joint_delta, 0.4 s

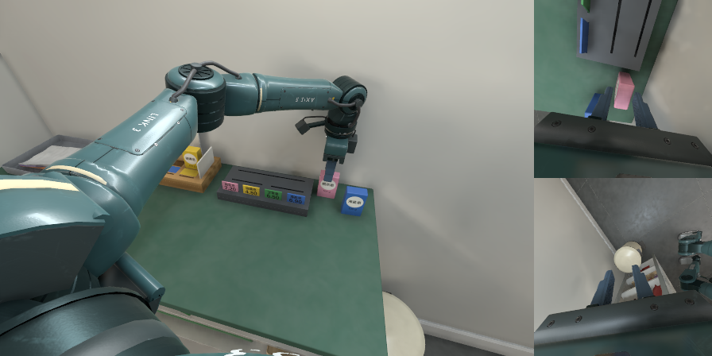R joints 84 58 -71 115 -99 102 147, 445 -263 184, 20 -8 -98, -98 3 -20, 32. L joints 93 27 -103 62 -85 81 145, 599 211 86, 4 3 -100, 93 35 5, 36. Torso joints 348. Base. Head 36 40. Camera 98 50 486, 62 45 -64, 59 -81 0

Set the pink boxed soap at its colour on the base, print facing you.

L490499497500495489501500 E499500
